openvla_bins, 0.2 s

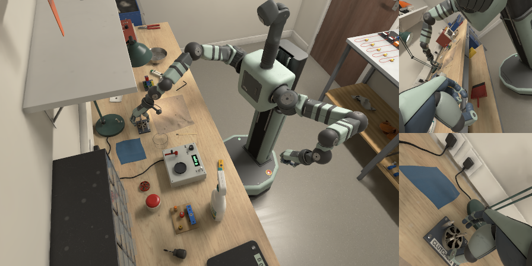R -313 -58 1404, -2 62 78, -95 23 -21, 58, tips 13 4 104, 20 74 105, 5 74 106, -8 34 55. L 395 136 1176, -2 61 79, 78 50 -37, 6, tips 14 -26 90, 15 -53 92, 5 -36 63, -9 -34 56. Base. Camera 1115, 2 -62 -79

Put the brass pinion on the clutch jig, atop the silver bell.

136 112 111 129 118 114 180 128 129 128 128 128 128 128 127 128 128 128 128 128 128 128 128 128 128 18 128 128 128 128 128 128 128 128 128 128 128 128 128 128 128
